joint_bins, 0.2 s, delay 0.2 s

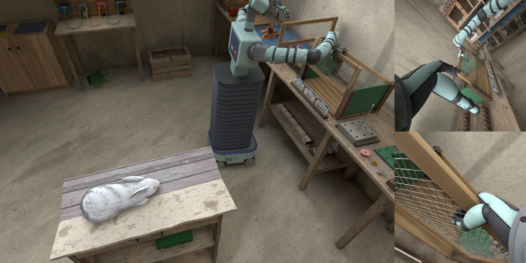R joints 88 55 -71 82 95 -79 68, 612 -181 327, -2 0 -100, 100 9 -2, 0, tips 12 30 103, 18 39 104, 3 40 103. L joints 29 82 15 119 145 -86 12, 358 257 464, 17 -30 -94, -47 82 -34, 81, tips 13 10 103, 18 -89 104, 3 -89 105. Torso joints 345. Base. Camera -571 -1689 1241, 9 70 -71, 99 -13 0

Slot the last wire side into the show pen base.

115 123 119 127 108 148 131 0 128 128 128 128 128 128 128 128 128 127 127 128 128 127 128 128 255 128 128 128 128 128 128 128 128 128 129 128 128 128
